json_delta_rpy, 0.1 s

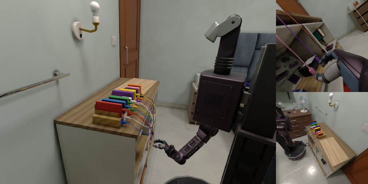R 377 -75 505, 92 38 -14, 38 -92 0, 27, tips 12 20 104, 20 59 105, 6 59 105, -9 33 56, -18 32 50. Base. Camera -46 679 1214, 58 -74 -34, -78 -63 3

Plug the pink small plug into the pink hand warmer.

{"arm": {"position": {"x": 6.3, "y": 2.6, "z": 0.2}, "rotation": {"roll": 0.3, "pitch": -0.2, "yaw": -0.3}, "grip": 0.34}}
